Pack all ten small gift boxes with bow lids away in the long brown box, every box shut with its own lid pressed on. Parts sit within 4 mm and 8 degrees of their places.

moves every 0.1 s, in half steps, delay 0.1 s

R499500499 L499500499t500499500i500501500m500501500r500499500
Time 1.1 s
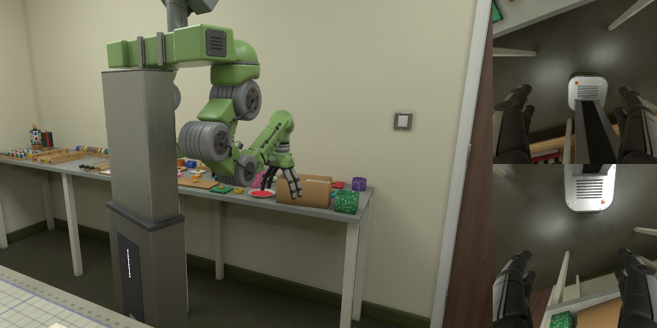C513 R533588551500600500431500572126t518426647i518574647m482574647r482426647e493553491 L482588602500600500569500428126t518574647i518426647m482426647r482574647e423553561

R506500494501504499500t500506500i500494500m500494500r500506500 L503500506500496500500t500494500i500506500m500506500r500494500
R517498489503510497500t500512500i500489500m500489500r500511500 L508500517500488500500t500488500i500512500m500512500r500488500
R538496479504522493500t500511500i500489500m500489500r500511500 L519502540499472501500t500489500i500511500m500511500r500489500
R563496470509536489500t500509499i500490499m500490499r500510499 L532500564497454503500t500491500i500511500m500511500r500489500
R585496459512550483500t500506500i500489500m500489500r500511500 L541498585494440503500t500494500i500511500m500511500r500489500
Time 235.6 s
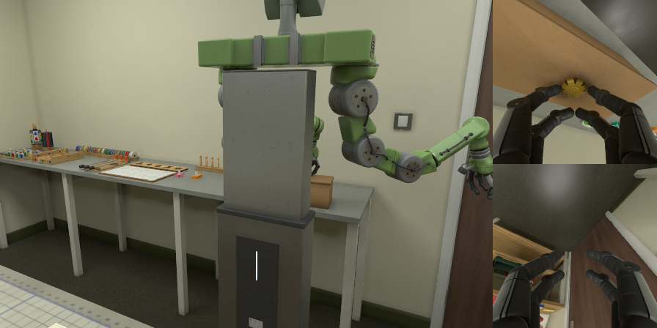C513 R724587545537593506484500599035t519474647i518526646m482525646r482475647e631558524 L572592640496592538400500490042t518528647i518470647m482490641r482510641e520572576

L497474499i500498500m500485503r500515503
L501452506i500502500m500492502r500508502
L508430516i500504500m500495501r500504501
L516412532i500503500
L518404542
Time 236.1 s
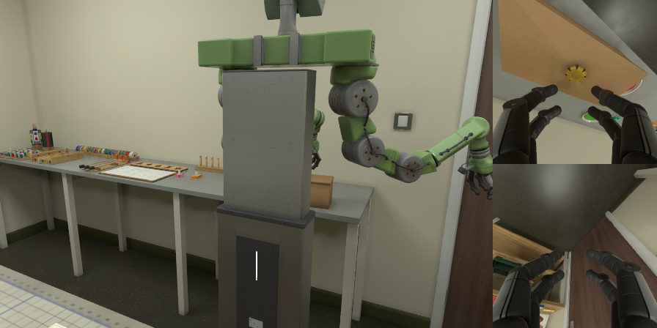C513 R724587545537593506484500599035t519474647i518526646m482525646r482475647e631558524 L574580642496592538400500490049t518532647i518467647m482470647r482530646e525563581

L515408535r500501500
L507420519
L501442506
L497462499
L496482497
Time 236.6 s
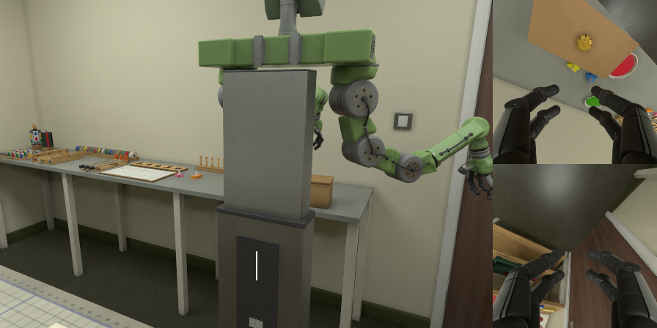C513 R724588545537593505484500599035t519474647i518526646m482525646r482475647e631558524 L577561649496592538400500490048t518532647i518468647m482469647r482531647e530548586

hold
hold
hold
hold
hold
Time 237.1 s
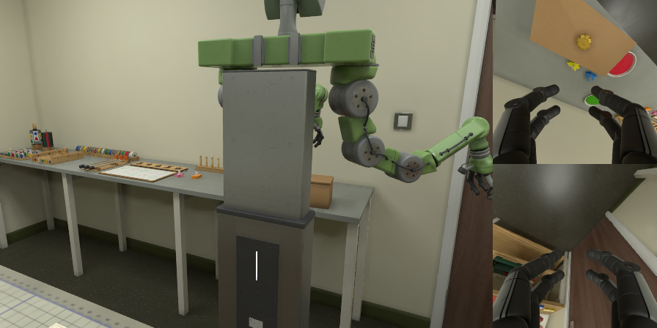C513 R724588545537593505484500599035t519474647i518526646m482525646r482475647e631558524 L577559649496592538400500490048t518532647i518468647m482469647r482531647e530546586

hold
hold
hold
hold
hold
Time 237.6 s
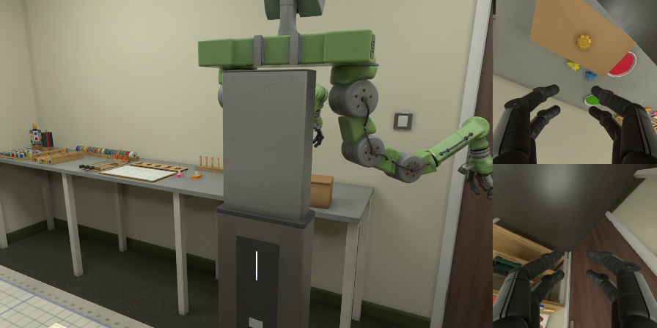C513 R724588545537593506484500599035t519474647i518526646m482525646r482475647e631558524 L577559648496592538400500490048t518532647i518468647m482469647r482531647e530546586

hold
hold
hold
hold
hold
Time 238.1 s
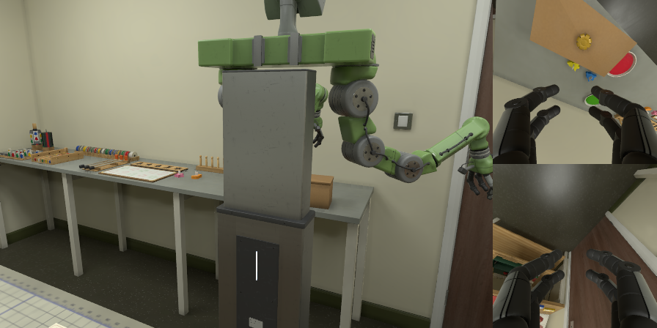C513 R724588545537593506484500599035t519474647i518526646m482525646r482475647e631558524 L577559648496592538400500490048t518532647i518468647m482469647r482531647e530546586

done
